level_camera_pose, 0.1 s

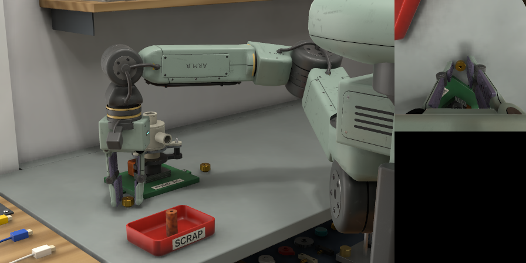R -136 418 1064, 0 100 0, -99 0 14, 29. Camera 444, 0 27 96, 100 1 0
R466605516500600500401500514029

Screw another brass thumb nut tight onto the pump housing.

R466606516500600500401500514029
